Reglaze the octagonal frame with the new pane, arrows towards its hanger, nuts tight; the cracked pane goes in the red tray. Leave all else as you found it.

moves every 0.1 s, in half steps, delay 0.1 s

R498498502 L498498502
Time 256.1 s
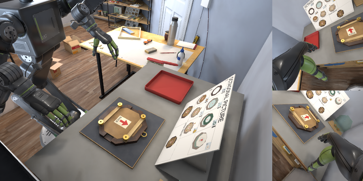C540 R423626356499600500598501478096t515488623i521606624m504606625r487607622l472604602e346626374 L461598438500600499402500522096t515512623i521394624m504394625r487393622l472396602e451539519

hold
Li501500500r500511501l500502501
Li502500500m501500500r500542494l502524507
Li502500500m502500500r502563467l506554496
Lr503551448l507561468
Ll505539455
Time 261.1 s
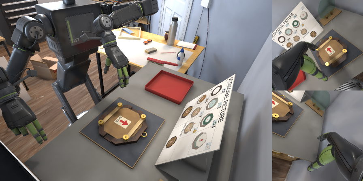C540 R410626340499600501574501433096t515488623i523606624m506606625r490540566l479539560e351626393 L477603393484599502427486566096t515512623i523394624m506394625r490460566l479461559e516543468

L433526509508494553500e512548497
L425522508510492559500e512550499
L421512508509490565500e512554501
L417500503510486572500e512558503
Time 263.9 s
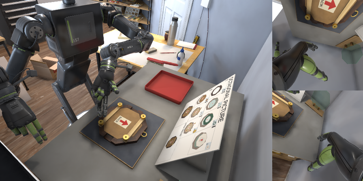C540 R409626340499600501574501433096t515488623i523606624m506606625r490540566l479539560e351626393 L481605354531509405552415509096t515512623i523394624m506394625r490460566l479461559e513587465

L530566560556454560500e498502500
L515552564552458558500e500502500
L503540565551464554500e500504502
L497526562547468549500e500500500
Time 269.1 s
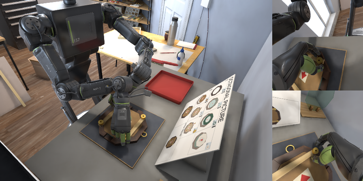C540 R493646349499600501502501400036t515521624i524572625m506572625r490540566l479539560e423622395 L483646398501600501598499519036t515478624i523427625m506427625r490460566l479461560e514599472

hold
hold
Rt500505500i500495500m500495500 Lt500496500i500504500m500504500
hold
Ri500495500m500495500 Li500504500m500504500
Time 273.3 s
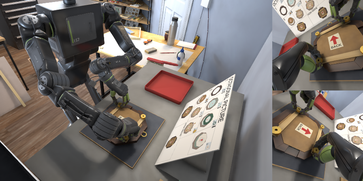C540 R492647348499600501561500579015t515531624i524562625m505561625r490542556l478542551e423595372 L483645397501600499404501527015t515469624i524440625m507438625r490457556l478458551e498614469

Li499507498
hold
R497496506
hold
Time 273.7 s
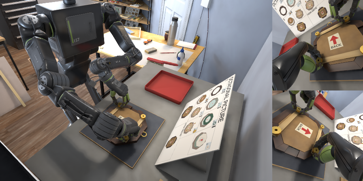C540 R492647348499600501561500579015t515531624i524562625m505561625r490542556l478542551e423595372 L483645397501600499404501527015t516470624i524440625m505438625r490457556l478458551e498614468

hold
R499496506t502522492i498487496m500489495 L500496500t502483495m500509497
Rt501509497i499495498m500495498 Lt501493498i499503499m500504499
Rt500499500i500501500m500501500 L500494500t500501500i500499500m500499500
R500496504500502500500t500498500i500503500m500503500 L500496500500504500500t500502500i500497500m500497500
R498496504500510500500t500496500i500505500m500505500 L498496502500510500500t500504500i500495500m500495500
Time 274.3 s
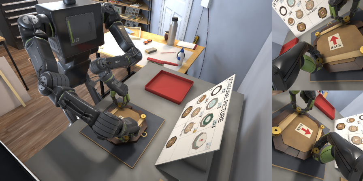C540 R492647349499600501561500579018t514529624i524562625m505562626r490542556l478542551e422596372 L483645397501600499404501528018t516472624i524439625m505437625r490457556l478458551e498614468

R498498504498522500500t501492500i500510500m501510500r500500503l500498502 L497498506500522500500t500508500i500490500m500491500r500502504l500501503
R498496504498546500500t501492500i500508500r500499504l501498503 L499496506500550500500t500506500r500501503
R498494502500572500500t501496500i500505500m501505500r500497504l501498506 L501494506500578500500i500494500m501496500r500502507l501502506e563480549
R498494504500588500500r500498505 L501496506500596500500m501499500r500500504l500501503
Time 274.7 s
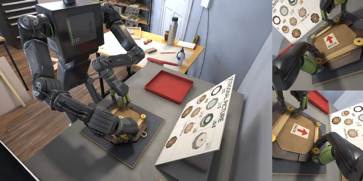C540 R492647349499600500579501561035t515521624i524572626m505572626r490542559l478540554e416602371 L483645397501600500415501552034t515478624i524430625m505429625r490458559l478459553e502613472

R500496504500600500500r500500504 L501498506500608500500r500500504l500500503
R500496504500602500500r500500504l500500502e453550521 L499498506500612500500r500500502l500500502e565458565
R500496504500602500500r500500502l500500502 L500498504500612500500r500500502
R502496504500598498500r500500502 L502498502500606502500e547440533
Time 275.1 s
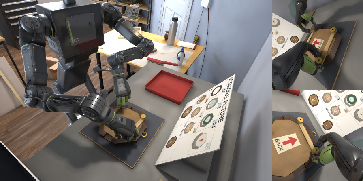C540 R492646349498600500600502493036t515521624i524572625m506572625r490540564l479539558e402614374 L483645398502600500477500597035t515479624i524428625m506428625r490459564l478460558e517606485

R502498504500588498500 L502498502500596502500r500501501l501500501
R502500504500580500500 L502496502498586502500r500501501
R500500504500578502500 L500498502500584502500r500501501
R500500504500576502500 L502498502500582502500l500501501
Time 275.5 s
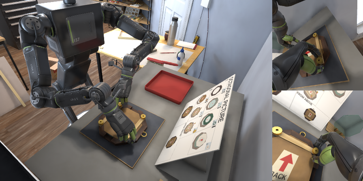C540 R492646349500600501576501435036t515521624i524572625m506572625r490540566l479539559e402620380 L484645398502600500545499589035t515479624i524428625m506428625r490460565l479460559e524595488

R500498504500576502500 L500498500500584502500r500500501
R500500504500584502500e562492525 L500498500500590500500
R500502502500592502500e570478520 L498500502500600500500
R500502502500570502500 L498502502500578502500
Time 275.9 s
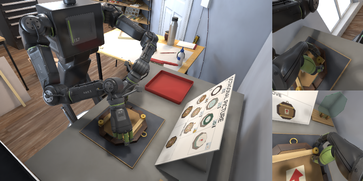C540 R492646349500600500526500403036t515521624i524572625m506572625r490540566l479539559e412622386 L484645398501600501590499544035t515479624i524428625m506428625r490460566l479461560e521593480

R500500504500534502500 L496498502498538502500
hold
hold
hold
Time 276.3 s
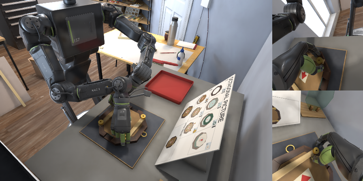C540 R492647349500600500502500400036t515521624i524572625m506572625r490540566l479539559e419620389 L483645398500600500598500518035t515479624i524428625m506428625r490460566l479461560e517593473

hold
R500498500 L502500500
R500498498
L500500502
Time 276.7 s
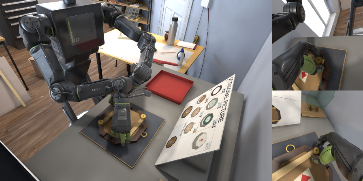C540 R493647349499600500503500400036t515521624i524572625m506572625r490540566l479539559e420620389 L484646398500600500598500519035t515479624i524428625m506428625r490460566l479461560e517593473

hold
R498498502
hold
Rt500504500i500495500m501495500 Lt500495500i500504500m500505500
hold
Rt500504500i500495500m500495500 Lm500505500
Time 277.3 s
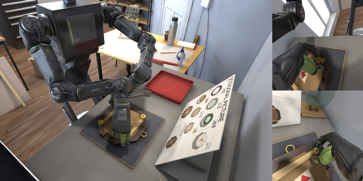C540 R493647349499600500503500400034t515522624i524571626m506571625r490540566l479539559e420619389 L484646398500600500598500519034t516478624i524429625m506429625r490460566l479461560e517593472

Rt500503500i500494500m500494500 Lt499496500i500504500m500505500
Rt500503500i500495500m500495500 Lm500505500
Rt500503501i500494500m500494500 Lt500496500i500504500m500505500
Rt500504501i500494500m500499500 Lt500496500i500504500m500501500
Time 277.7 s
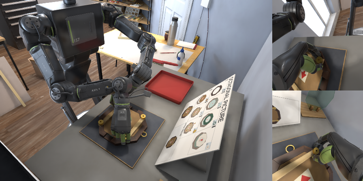C540 R493647349499600500503500400022t515527624i524564626m506564626r490540566l479539559e420619389 L484646398500600500598500519022t515472624i524434625m506436625r490460566l479461560e517593472

Rt500504500i500499499 Lt500496500i500504500
Rt500505499i499497499m500496499 Lt500498499i500501500m500503499
Rt501510497i499495498m499493497r500500498l500500498 Lt501492498i499503499m500506498r500500498l500499498
R500498502500494500500t501512496i499493498m499492497r500500497l501500497 L500498502500494500500t501489497i499505498m500507497r500500497l501500497
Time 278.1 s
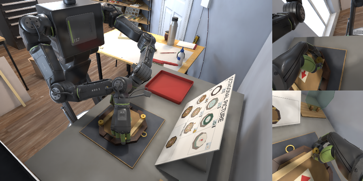C540 R493647349499600500503500400019t515529625i524562626m507563626r490540566l479539559e420619389 L484646398500600500598500519019t515470624i524436626m506437626r490460566l479461560e517593472

R498498504500470500500i499493498 L498498504500468498500l501499497
R498498504500446500500t501513496i499492498m500492497r500500497l501501497 L498498504500440498500t501489497i499506499m499507498r500500497l501499497
R498498504500430500500r500500497 L497498506500422500500i499506499r500500497
R498498504500422500500t500514496i498491498m500491497l500500498 L500498504500416502500t502487496i499506498m499508497r500500497l500500498
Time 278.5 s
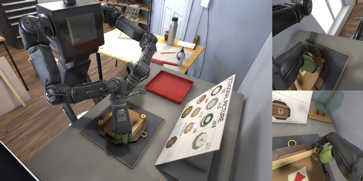C540 R492647349499600500529501404016t516530624i524561626m506561625r490540562l479540556e415621386 L484646398501600500588499547017t514469624i524437625m506438625r490460562l479460556e520594478

R498498504500418500500t500517495i498490497m500490496r500500497l500500498 L498500504500414502500t503484495i499507497m500509496r500500497l500500498
R498498504500422500500l500500498e452484463 L498500504500416500500i499508497l500500498
R498498502502424500500r500501497l500501498 L498498504500418500500r500499497l500499498e504514523
R498498502502420500500l500501498 L498498504500414500500l500499498
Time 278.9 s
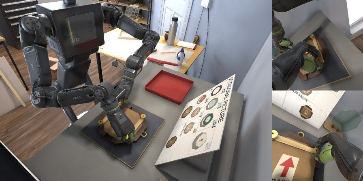C540 R492647349499600500572501431016t516530624i524561626m506561626r490540559l479540553e403620380 L484646398501600501551499586016t514469624i524437625m506439625r490460559l479460553e525594487

R498498502502416498500 L498498504500408500500
R498498502502412498500t499517495r500501499l500501499 L496498502500404500500r499499499l500499499
R498498502502406500500 L496498502500396498500
R498498502500400500500 L498498500500390498500
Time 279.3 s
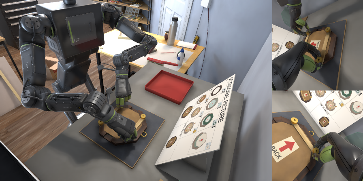C540 R492647349498600500600502494016t516530624i524560626m506561626r490542557l478541551e399614373 L484646398500600501477499597016t514469624i524437625m506439625r490459557l478458551e521601487

R498498500500398498500r499501499 L498498500498388498500t503484495r500499499
R498498500502398498500 L498496498498390498500e426530426
R498498500502412500500 L498496498500406498500
R498498502500434500500 L498496498500430500500
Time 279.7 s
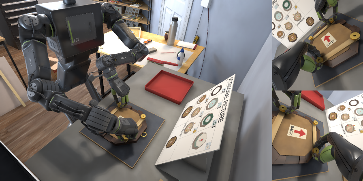C540 R492647349499600500583501556016t515530624i524560626m506561626r490542556l478542551e411603370 L484646398500600499419501559016t514469624i524438625m506439625r490458556l478458551e508610475

R498498504500460500500 L498496502500456500500
hold
hold
hold
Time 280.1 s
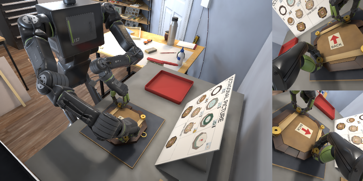C540 R492647348499600501561500579016t515530624i524560626m506561626r490542556l478542551e422594371 L483646397500600499404501528016t514469624i524438625m506439625r490458556l478458551e500612468

hold
Rt502517495r500501500
L498494502
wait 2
L500494502
hold
Rt501511497i498494498m500494498 Lt503489497i499505499m500505498
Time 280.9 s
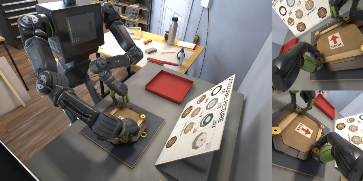C540 R492647348499600501561500579016t515530624i524560626m506561626r490543556l478542551e422595371 L483645397501600499404501528016t514469624i524438625m506439625r490458556l478458551e500612468

R500496504498498500500t500503500i500499500m500498500 L500494500500498500500t501497500i500501500m500501500
Rt500498500i500502500m500501500 L500494498t500502500i500499500m500499500
R498498504500500500500t500497500i500504500m500504500 Lt500503500i500496500m500497500
R498498502500504500500t500494499i500509499m500507499r500499501l500500501 L500496500500504500500t500505500i500493500m500491500r500500501l500500501
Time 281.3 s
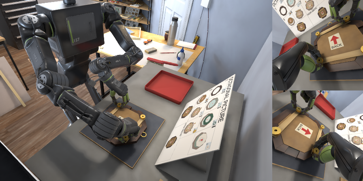C540 R492647348499600500561501579019t514528625i524561626m506563626r490543556l478542551e422594371 L483645397500600499404501527020t514472625i524437625m506438625r490458556l478458551e499612467

R498496502500512500500t500491499i500512499m500511499r500498503l501498503 L498498502500512500500t501507499i500493500m500489499r500500503l501502503
R500496502500526500500t501495500i500508500m500508500r500499503l501497504 L498500504500526500500t501506500m500493500r500501503l501503504
R498494502500550500500m500503500r500499506l501497504 L500498504500554498500t501503500r500502507l500501504e545484531
R498492502500572500500t500501500r500499505l500499505 L500494504500578498500i500499500l500500503
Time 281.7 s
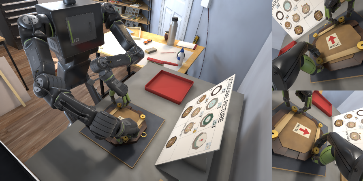C540 R492647348498600500572501570037t515520624i524572625m506573625r490542559l479539554e419597371 L483645396501600500409501541035t515479624i524429625m506428625r490458559l479460554e501611469

R498494504500586500500t500501500r500500504l500501503 L499494506500594500500t500499500r500500504l500500503
R500496504500596500500r500500502l500501503 L499498506502604502500r500500502e569468568
R502496504500600500500r500500502 L502500504500610500500r500500502l500500502
R501496506500600500500 L502498504500610502500
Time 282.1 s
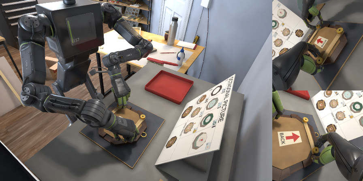C540 R492646348498600500599502512036t515521624i524572626m506572625r490541564l478539559e403609370 L483645397501600501457500591035t515479624i524429625m506428625r490460565l478460558e515606480

R502498504500594498500 L500496504500602502500l501500501e543444533
R500498502498586498500e509530527 L500496502498592502500
R500498504500578500500 L502498502498584502500
R500498504500574502500 L502498502500582502500l500501501
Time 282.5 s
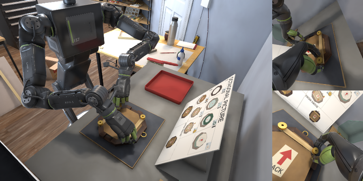C540 R492646348500600500586500448036t515521624i524572626m506572625r490541565l478539560e398615374 L483645397502600500528499596035t515478624i524429625m506428625r490460566l479460559e524595487

R500498502500574502500 L502498502500580502500
R500500504500574502500 L498498500500580502500
R500500504500580502500 L500498500500586500500
R500502502500588502500 L498500502500596500500
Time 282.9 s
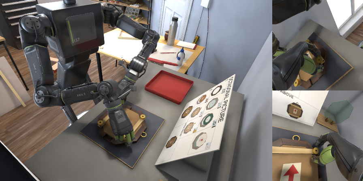C540 R492646348500600500546501411036t515521624i524572626m506572625r490541565l478539560e406619380 L483645397501600501578499563035t515478624i524429625m506428625r490460566l479461560e524592483

R500502502500580502500 L498502502500586502500
R500500504500546502500 L496500502500550502500
L498498504500516500500
hold
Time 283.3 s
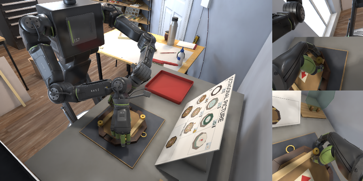C540 R492647348500600500503500400036t515521624i524572626m506572625r490541565l478539560e419619387 L483645397500600501598500519035t515478624i524429625m506428625r490460566l479461560e517592472

R498498504
hold
hold
L502500500
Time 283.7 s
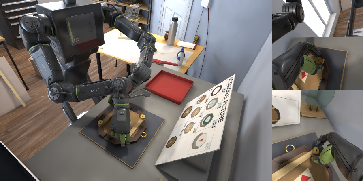C540 R492647348499600500503500400036t515521624i524572626m506572625r490541565l478539560e419619387 L483645397500600501598500519035t515478624i524429625m506428625r490460566l479461560e517592472

hold
L500500502
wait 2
Rt500503500i499496500m500496500 Lt500497500i500503500m500504500
Rt500505500i499494500m500495500 Lt500495500i500504500m500505500
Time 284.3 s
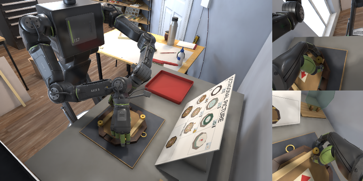C540 R492647348499600500504500400036t515521624i524572626m506572625r490541565l478539560e419619387 L483646397500600501598500519035t515478624i524429625m506428625r490460566l479461560e517592472

Rm500495500 Lm500505500
Rt500504500i500494500m500495500 Lt500496500i500504500m500505500
Rt500504500i500495500m500495500 Lt500496500i500504500m500505500
Rt500504500i500494500m500495500 Lt500496500i500504500m500503500
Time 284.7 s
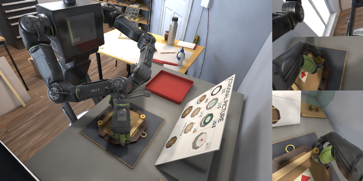C540 R492647348499600500504500400026t515526624i523567626m506567625r490541565l478539560e419619387 L483646397500600501598500519026t515474624i524432625m506433625r490460566l479461560e517592472

Rt500504500i500499500m500495500 Lt500496500i500504500m500500499
Rt500499500i500498500m500499500 Lt500496500i500499500
Rt500506498i500495498m500498498l501500499 Lt500499500i499500500m500502499
Rt501511497i499492498m500495498r500500497l501500497 Lt500494498i499504499m500506499r500500499l500499498
Rt501512497m500495498 Lt501489496i499508498m499509498r500500497l501500497
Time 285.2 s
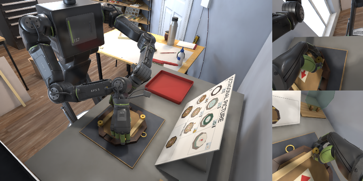C540 R492647348499600500503500400018t515529624i524563626m506562625r490541565l479539559e419619387 L483646397500600501598500519020t515469625i524435625m507435625r490460566l479461560e517592472

Rm500494498r500500497 Lt501487496i499508498m499509497l501500497
Rt501512497i499492498r500500497l501500498 Lr500500497l501499497
R500498502500478500500l501500498 L498498504500476498500i499507498r500500497l501499497
R498498504500452500500r500500497l500500498 L496498504500446498500r500500497e526502541
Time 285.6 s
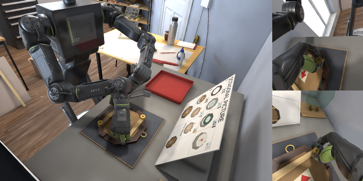C540 R492647348499600500505500400017t515530624i524562626m506562625r490541561l479539556e419619387 L483646397500600501598500521016t516468624i524437625m506437625r490460563l479460556e517592472

R498498504500434500500r500501497l500500498 L498498504498428500500t501487496r500500497l500500498
R498498504500424500500l500500498e442498464 L498498504498420500500t502485496i498507498r500500497l500500498
R498498504500422500500t501513496i498492497m500494497r500501497l500501498 L498500504500416500500t502485495l500500498
R498498504502424500500t501515496i498491497m500493497l500501498 L498498504500416502500m500507497r500499498l500499498e514504536
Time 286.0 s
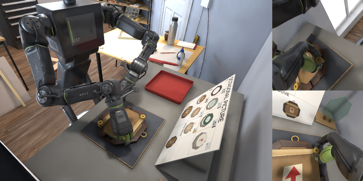C540 R492647348499600500546501411016t516531624i525562626m506562625r490541558l479539553e408620381 L483646397501600500578499562016t514468624i524437625m506437625r490460559l479460554e523592482

R498498504502426498500t501515495i498490496r500501498 L500498504500420502500
R498498504502424498500m500492497l500501499 L500500504500420500500
R498498504500420500500r499501499 L500500502500414500500i499508497r499499499l500499499
R500498504500414500500 L500498502500406500500
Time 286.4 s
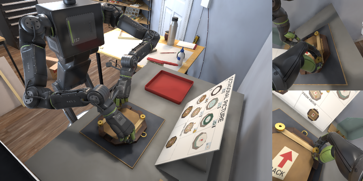C540 R492647348499600500586501449016t516531624i525562625m506562625r490542556l478541551e399617375 L483646397501600501529499596016t515468624i523437625m505437625r490459557l479459552e525594488

R500498504502410500500 L500498502500400500500
R500498504502404500500 L500498502500394498500r500499499
R498498504502402498500 L500498502500392498500
R500498504502404498500 L502498500500396498500
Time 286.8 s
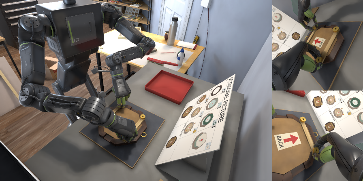C540 R492647348498600500598502521016t516531624i525562625m506562625r489543556l478541551e401610370 L483645397500600500450500587016t515468624i524437625m506437625r490458556l478458551e518602482

R500498504502408500500 L502496500500400500500e433526432
R500498504500424500500 L502496500500416500500
R500498504500442500500 L502496500500436498500
R500496504500466500500t501513497i498492498m500494498r500501500l500501500 L500496502500464498500
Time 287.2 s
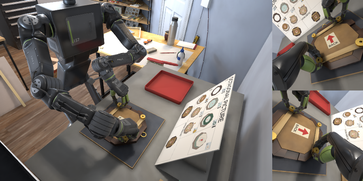C540 R492647348499600501572500569016t516531624i525561625m506561625r489543556l478541551e416599370 L483645397500600499410500543016t514469624i524438624m506438625r490458556l478458551e505609470

Rt500510497i498493498m500495498
Rt500511497 Lt504487496i499505499m501505499r500499499
R498498504498500500500 Lt504489497i499504499m501504499
hold
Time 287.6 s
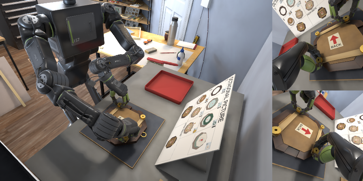C540 R492647348499600501561500579016t516530624i524561625m507561625r490543556l478542551e422594371 L483645397501600499404501528016t514469624i524438625m506437625r490457556l478458551e501610467

Lt503488497i499506499m500506498
Rt500509498i499495499m500497499 Lt502489497i499505498m500505498
R498496504500502500500t500504499i500498499m500499499 L500496500t501496499i499502499m500502499
R498496504500504500500t500499500i500501500m500501500 L500496498500502500500t500501500i500499500m500499500
R498496504500510500500t500497500i500503500m500503500 L500496498500508500500t500503500i500497500m500497500
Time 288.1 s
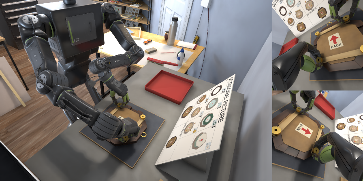C540 R492647348499600500561501579018t516529624i524562626m506562625r490543556l478542551e422594371 L483645397501600499404501528018t514470624i524437625m506437625r490457556l478458551e501610467

R498496502500520500500t500495500i500505500m500504500 L500496500500520500500t501503500i500495500m500496500
R498496502500544500500 L500496504500548500500i500497500e539484528
R498494502498570500500t500499500i500502500m500502500 L499496506500576500500
R498494504498584500500i500502500m500502500r500498502l501499502e417548489 L501496506500592500500t500501500i500499500m500499500r500501502l500501501
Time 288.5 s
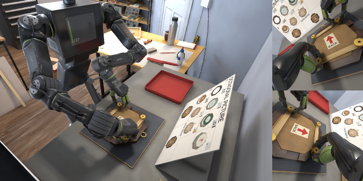C540 R492647348498600500579501562027t516525624i525567625m506566625r490543556l478542551e415599370 L483645396501600499414501552025t515473624i524433625m506433625r490457556l478458551e505608470

R499496506500594500500i499501500m500502500r500498504l500499503 L501496506500602500500m500499500
R501496506500600498500m500502500r500498507l501498505e450550517 L501498506500608500500l500501501e563460565
R502496504500600498500t499500500l500499503 L501498506500612500500r500501502l501502503
R502496504500598498500r500500502l500500503 L502498504500608502500t500501500r500502506l501501505e544442537
